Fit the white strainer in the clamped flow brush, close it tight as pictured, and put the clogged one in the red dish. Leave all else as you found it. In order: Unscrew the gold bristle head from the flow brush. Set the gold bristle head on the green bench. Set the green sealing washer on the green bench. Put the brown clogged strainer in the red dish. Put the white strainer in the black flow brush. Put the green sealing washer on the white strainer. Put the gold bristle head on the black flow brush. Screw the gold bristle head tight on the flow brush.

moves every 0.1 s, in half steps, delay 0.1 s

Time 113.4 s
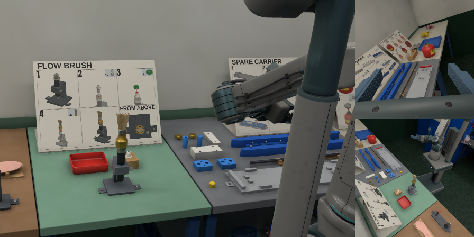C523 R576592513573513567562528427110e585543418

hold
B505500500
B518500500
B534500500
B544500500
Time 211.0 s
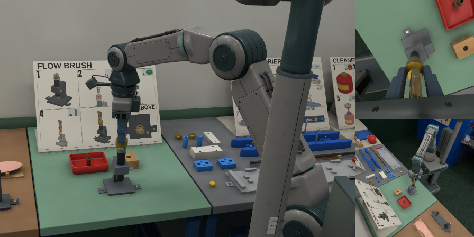C523 R471641544500600502508498600028e534562488

R495502497502556502500
R495502497500528500500
R495500497500508500500
hold
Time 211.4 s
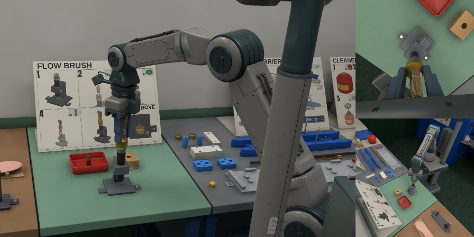C523 R471641544500600501542499591028e532562486

hold
R500500500500500500500
hold
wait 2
R498500498500500500516
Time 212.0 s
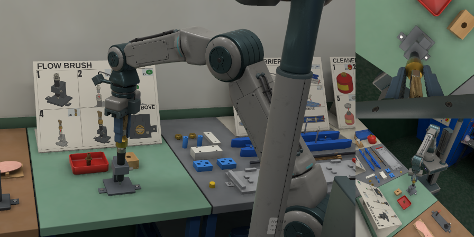C523 R471641544500600501542499591028e532562486

hold
hold
hold
R502500502500494500500
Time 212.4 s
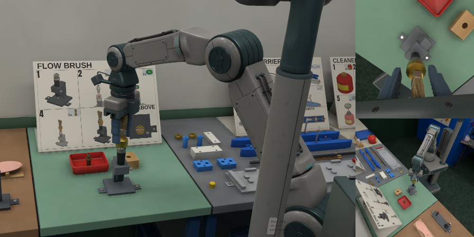C523 R471641544500600501542499591044e532562486

R500500500500472500500
R500500500500446500500
R500500500500418500500
R500500498498398500500
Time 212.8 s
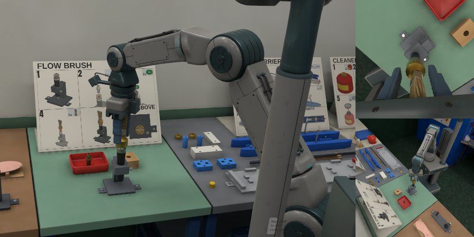C523 R471641544500600502523498597044e533562486

R500500498498388500500
R500500500498386500500
R500500500498386500500
R500500500500386500500
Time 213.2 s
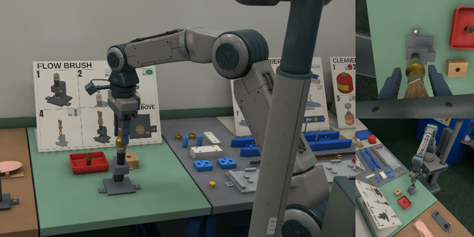C523 R470641544500600502437499578044e537562491

R502500500500386500500
R502500500498386500500
R500500502498386498500
R500500502500386500500
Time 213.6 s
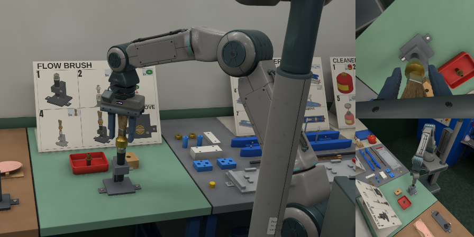C523 R471642544499600502401499514044e539563494

R500500500500386500500
R502498500498386500500
R500500500498386498500
R500500500500386500500
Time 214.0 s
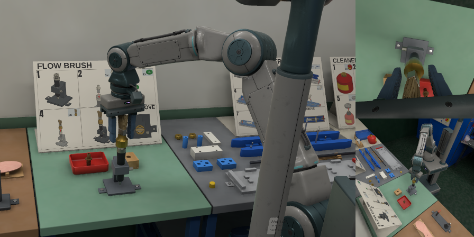C523 R471641544500600502424501435044e542564498

R500500500500386500500e519510527
R502498500500386500500
R502500502498386500500
R500500498498386500500
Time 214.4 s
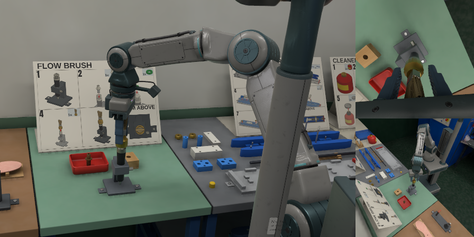C523 R471642544500600502499502400044e546566503

R500500500500386500500
R500500500500386500500
R500500500500386500500
R500500500500386500500
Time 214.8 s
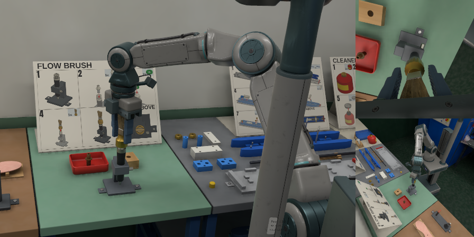C523 R470641544500600502575501434044e549568508

R502500500498386500500
R502500500498388500500
R500500502500400500500
R500500500500418500500e510520523
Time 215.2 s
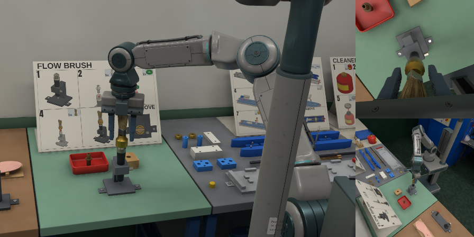C523 R471642544500600501599500512044e552572513

R500498498500440500500
R500500502500462500460
R500500500500482500460
R498500498500494500471
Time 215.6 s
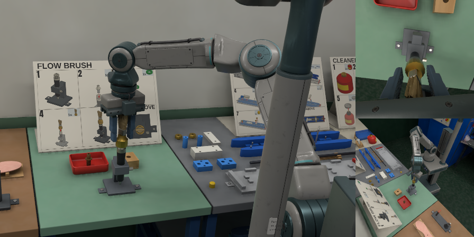C523 R471641544500600502583499556028e554575517

hold
R500500498500506500500
R500500498500526500500
R500500498500552500500
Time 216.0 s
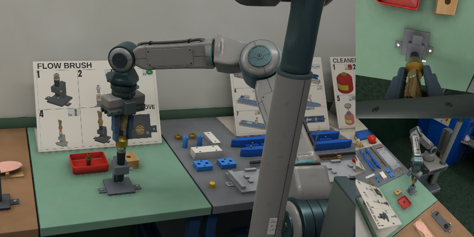C523 R471641544500600502583499555028e553575516

R500500498500580500500
R500500498500602500500
R500500498502610500500
R500502498502612500500
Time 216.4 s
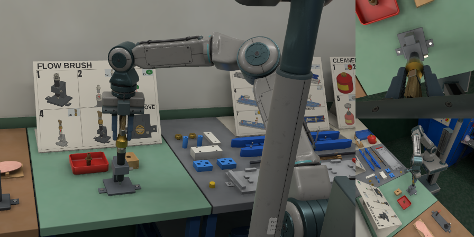C523 R471641544500600501600500495028e551571512

R500502498502612500500e488484480
R500502498500612500500
R500502498500612500500
R500502498500612500500
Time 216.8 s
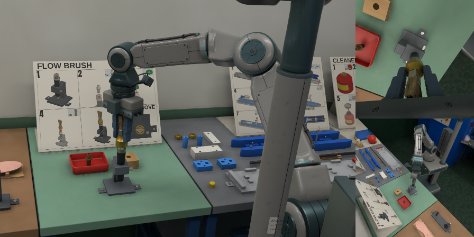C523 R471641544500600502571501430028e549568508

R500502498500612500500
R500502498502612500500
R500502498502612500500
R500502498502612500500
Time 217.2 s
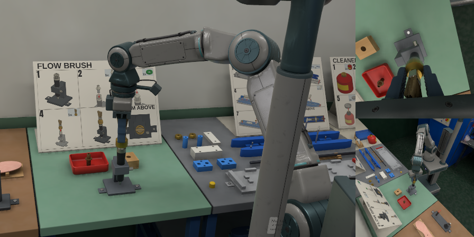C523 R471641544500600502496502400028e546565503

R500502498500612500500
R499502496500612500500
R499502496502612500500
R499502496502612500500
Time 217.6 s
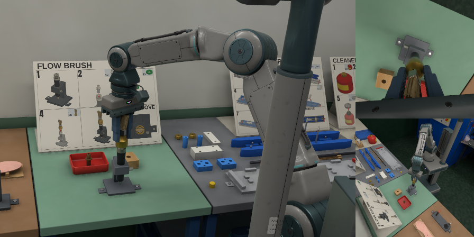C523 R471641544499600502423501436028e542564498

R499502496500612500500e487500486
R499502496500612500500
R497502496500612500500
R497502496500612500500
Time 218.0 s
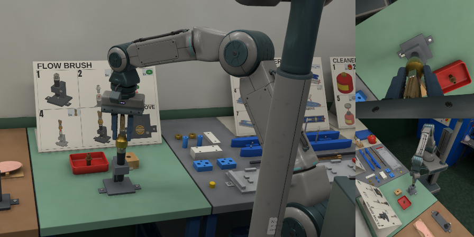C523 R471641544500600502401499515028e540563494

R497502496500612500500
R497502496500606500500
R497502496500588500500
R497502496502570500500
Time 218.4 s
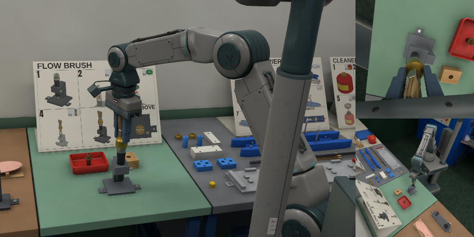C523 R471642544500600502443499582028e536563490

R497502496502552500500
R497502496500540502500
R497502496500530502500
R497502496500524500500
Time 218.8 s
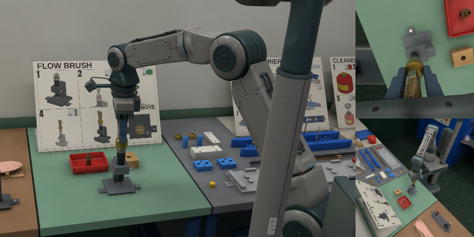C523 R471642544500600502482498598028e534563488

R497502496500518500500
R497502496500512500500
hold
hold
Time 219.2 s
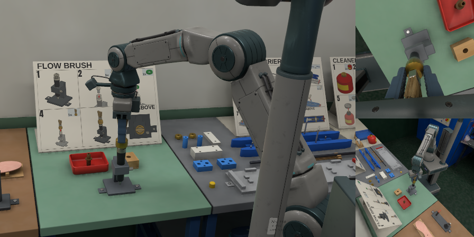C523 R471642544500600502496498600028e534562487

R500500500500500500500
hold
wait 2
R500500498500500500540
R500500498500500500540
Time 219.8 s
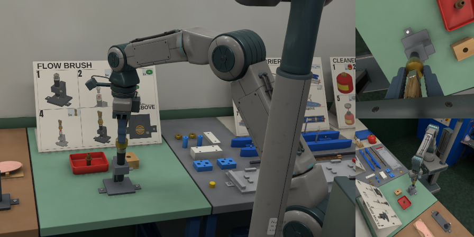C523 R471642544500600502496498600030e534562487

R500500498500500500540
hold
R500498502
R500480500
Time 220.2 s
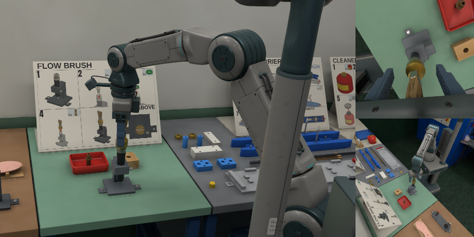C523 R471642544500600502496498600070e534562487

R498460498
R498434498
R498420500
R500420500505500505500
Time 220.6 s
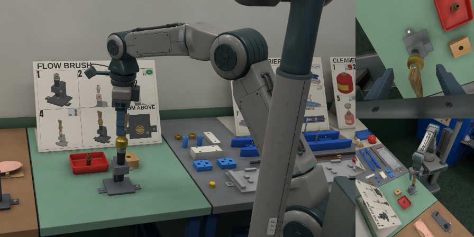C523 R470631544500600502496498600070e535561486

R504428497510500512500
R516434487518500521500
R532438474521500527500
R547448459521500527500
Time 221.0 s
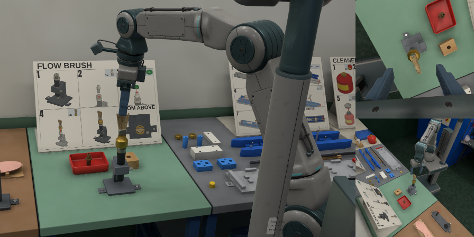C523 R472616542488599512497488599070e542555480

R556462451521500525500
R551478456515500518500
R540488464510500512500
R521496482
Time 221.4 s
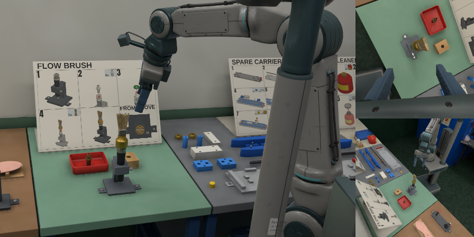C523 R484609533473593524500475597070e562545463

R507498493502500502500
R500500500
hold
hold
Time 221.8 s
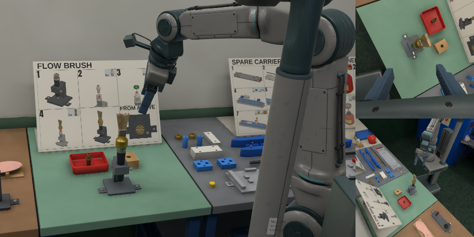C523 R485609531471592526500473596070e567544459

hold
hold
hold
hold
